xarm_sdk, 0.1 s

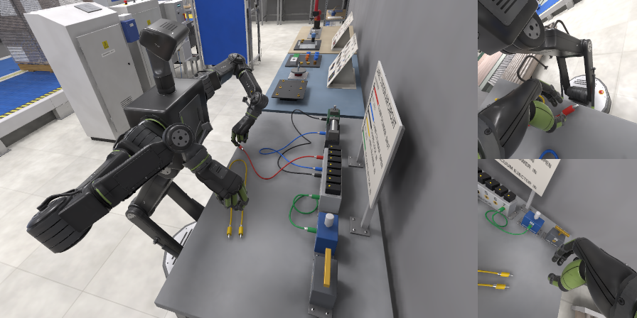R 347 -309 246, 0 0 -100, 100 -7 0, 24, tips 16 27 124, 24 66 125, 6 66 125, -10 40 66, -21 39 59. L 190 250 45, 0 0 -100, 68 74 0, 24, tips 15 -27 124, 23 -66 125, 6 -66 125, -10 -40 66, -22 -39 59. Base. Camera 542 -733 749, -28 74 -61, 95 30 -8
right.set_servo_cartesian([347.2, -309.2, 246.0, 180.0, 0.2, 85.8])
right.set_gripper_position(217)
right.move_thumb(15.6, 26.9, 124.4)
right.move_index(23.6, 66.2, 125.2)
right.move_middle(6.2, 66.4, 125.3)
right.move_ring(-9.9, 40.2, 66.1)
right.move_little(-21.0, 39.0, 59.3)
left.set_servo_cartesian([190.4, 249.8, 45.1, 179.9, -0.1, 137.4])
left.set_gripper_position(212)
left.move_thumb(14.9, -27.1, 124.1)
left.move_index(23.4, -66.1, 124.9)
left.move_middle(6.0, -66.1, 125.0)
left.move_ring(-9.9, -40.3, 65.7)
left.move_little(-21.6, -39.0, 59.1)
base.move(0.0, 0.0, 0.0)

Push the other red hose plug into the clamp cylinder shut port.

right.set_servo_cartesian([347.0, -309.4, 246.2, 180.0, 0.1, 85.8])
right.set_gripper_position(216)
right.move_thumb(15.2, 26.6, 124.4)
right.move_index(23.6, 66.1, 125.2)
right.move_middle(7.0, 67.1, 124.9)
right.move_ring(-9.9, 40.2, 65.7)
right.move_little(-21.1, 39.2, 58.9)
left.set_servo_cartesian([190.7, 249.6, 24.5, 180.1, 0.3, 137.8])
left.move_thumb(14.2, -26.6, 124.3)
left.move_ring(-9.9, -40.2, 65.7)
left.move_little(-21.2, -39.3, 58.8)
